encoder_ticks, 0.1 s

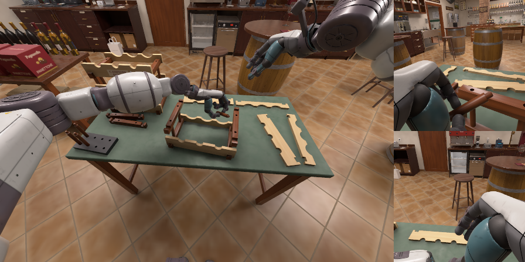R joints 120 63 -82 121 67 -59 84, 719 -159 360, 13 51 -85, 99 -16 5, 45, tips 21 26 153, 30 91 155, 5 91 155. L joints 100 39 -86 97 109 -34 -4, 706 -75 138, -27 -47 -84, -61 76 -23, 3, tips 24 -40 133, 27 -71 135, 9 -55 81. Torso joints 443. Base. Head 5 50. Camera 211 7 593, 64 5 -77, 8 -100 0
3409,2770,1120,3428,2806,1381,3008,45,21,26,153,30,91,155,5,91,155,3186,2488,1073,3153,3288,1661,1997,3,24,-40,133,27,-71,135,9,-55,81,443,0,0,2048,2102,2618

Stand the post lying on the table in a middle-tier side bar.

3409,2770,1120,3428,2806,1380,3008,45,21,26,153,30,91,155,5,91,154,3205,2500,1049,3177,3253,1730,2135,0,24,-42,132,27,-68,134,9,-55,81,442,0,0,2048,2102,2617
